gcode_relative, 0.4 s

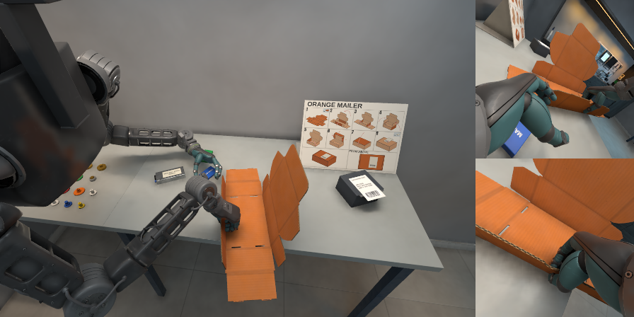R 426 35 872, -23 5 -97, 97 6 -23, 0, tips 14 38 122, 21 51 121, 5 54 122, -12 54 120. L 331 238 909, 7 -94 -34, -100 -8 0, 67, tips 15 -6 124, 21 -88 126, 4 -88 125, -12 -89 122. Base. Camera 513 -453 1607, -5 75 -66, 100 5 -2

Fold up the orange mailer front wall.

T1 G91 G1 X5.5 Y0.0 Z-1.4 A-0.1 B0.0 C1.3 S0.0
T1 M100 (thumb) -0.5 -6.9 3.3
T1 M100 (index) 0.3 3.5 1.2
T1 M100 (middle) 0.0 1.5 0.8
T1 M100 (ring) -0.1 1.2 1.0
T2 G91 G1 X0.8 Y-3.6 Z0.1 A0.0 B0.0 C1.1 S67.5
